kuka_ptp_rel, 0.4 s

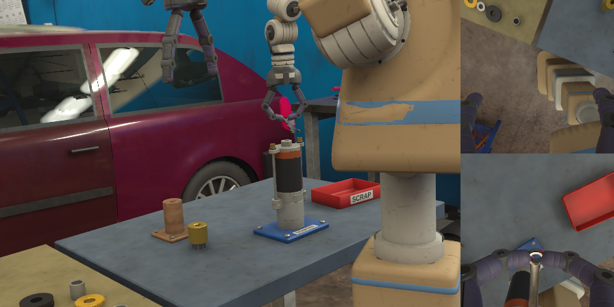R joints 130 48 -132 107 -72 21 -67, 372 -376 246, 0 0 -100, -86 -51 0, 10, tips 0 -15 129, 0 12 130. L joints 158 29 -122 115 -71 54 -101, 300 238 427, 0 0 -100, 0 -100 0, 126, tips 0 75 146, 0 -74 147. Torso joints 564. Base. Camera -158 1050 470, 43 -88 -19, -90 -43 -7

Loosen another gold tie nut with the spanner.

R: PTP_REL {A1 -3.96, A2 -9.41, A3 3.02, A4 -6.04, A5 2.25, A6 2.53, A7 -3.35}
R: GRIP(0.0)
L: PTP_REL {A1 0.04, A2 0.02, A3 0.05, A4 0.06, A5 0.00, A6 0.02, A7 0.07}
